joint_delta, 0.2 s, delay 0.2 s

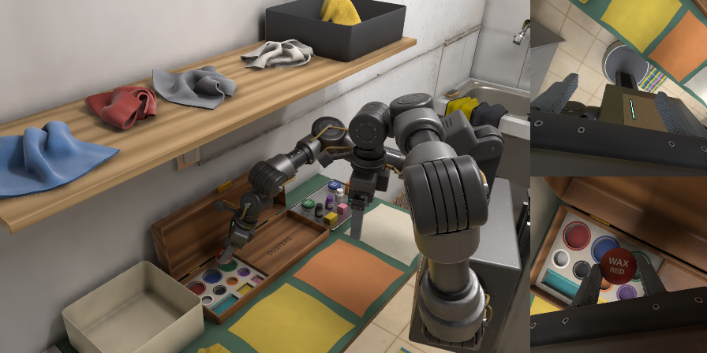R joints 102 7 -110 77 -58 -7 145, 681 -41 93, 44 13 -89, 29 -96 0, 48. L joints 170 25 -105 118 -69 73 -173, 275 156 455, 0 0 -100, 1 -100 0, 110. Torso joints 668. Base. Camera 188 1018 1060, 28 -81 -52, -94 -33 0

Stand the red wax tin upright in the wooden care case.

R480364473278525587426494 L500499500499500500500500 B500500500
